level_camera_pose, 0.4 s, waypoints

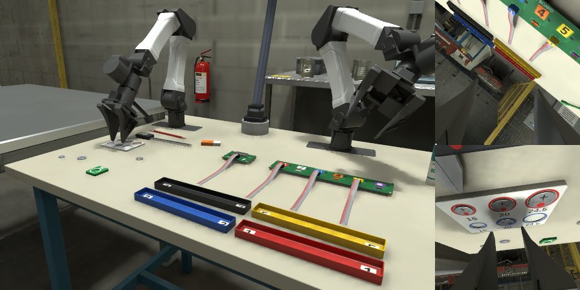R -301 277 911, -26 77 -58, 92 2 -39, 35. L 333 169 685, -68 48 -55, 73 49 -48, 75. Camera 304, 0 31 95, 100 -1 0
R425569478474577442592502461035 L583542421432548445573549452075

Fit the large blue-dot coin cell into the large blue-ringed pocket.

R418565471494584445600508502035
